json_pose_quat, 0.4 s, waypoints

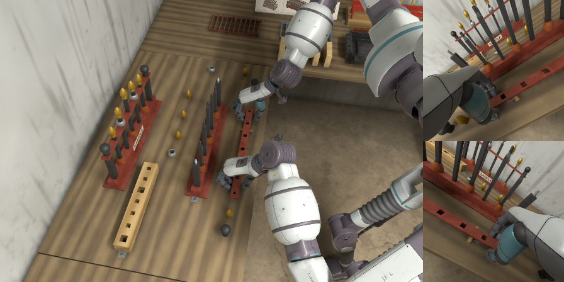R 425 -477 26, 1 1 -100, 94 -34 0, 32, tips 22 32 153, 33 84 155, 9 85 155. L 533 -172 27, 0 0 -100, -94 34 0, 33, tips 21 -31 153, 33 -84 155, 9 -85 155. Camera 724 554 1172, -9 -63 -77, -99 15 0
{"right": {"position": [0.425, -0.477, 0.026], "rotation": [0.001, -0.817, -0.577, -0.004], "gripper": 0.032, "thumb": [0.022, 0.032, 0.153], "index": [0.033, 0.084, 0.155], "middle": [0.009, 0.085, 0.155]}, "left": {"position": [0.533, -0.172, 0.027], "rotation": [0.002, -0.575, 0.818, 0.000], "gripper": 0.033, "thumb": [0.021, -0.031, 0.153], "index": [0.033, -0.084, 0.155], "middle": [0.009, -0.085, 0.155]}}

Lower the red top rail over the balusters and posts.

{"right": {"gripper": 0.010, "thumb": [0.022, 0.038, 0.153], "index": [0.033, 0.078, 0.155], "middle": [0.009, 0.078, 0.155]}, "left": {"gripper": 0.021, "thumb": [0.021, -0.036, 0.153], "index": [0.033, -0.078, 0.155], "middle": [0.009, -0.078, 0.154]}}
